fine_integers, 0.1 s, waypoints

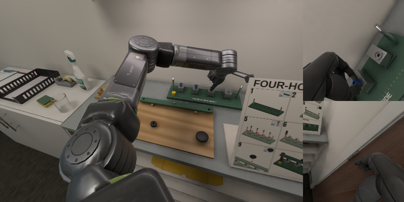R 348 -363 311, 0 0 -100, 100 0 0, 96, tips 15 -12 123, 21 106 124, 4 106 125, -13 107 122, -28 104 102. L 589 442 67, -11 24 -96, -89 -46 -2, 1, tips 16 -35 124, 16 -59 125, 7 -44 67, -10 -42 59, -22 -40 54. Base. Head 62 39. Camera 72 75 493, 31 69 -66, 88 -47 -7
34824,-36338,31108,-22205,-22202,-2,9600,1495,-1196,12309,2111,10564,12424,395,10618,12530,-1254,10668,12163,-2815,10435,10223,58908,44196,6710,-25415,15408,3292,148,1553,-3514,12410,1591,-5927,12544,671,-4396,6677,-1021,-4169,5899,-2175,-4035,5388,0,0,0,10852,6837

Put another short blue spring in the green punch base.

34877,-36350,31091,-22211,-22211,-3,9600,1493,-1193,12310,2112,10562,12425,394,10616,12531,-1256,10666,12164,-2816,10434,10224,58863,44147,6735,-25391,15351,3203,425,1543,-3252,12415,1572,-6155,12551,661,-4384,6744,-1049,-4111,5956,-2122,-4005,5439,13,-50,-8,10824,6832
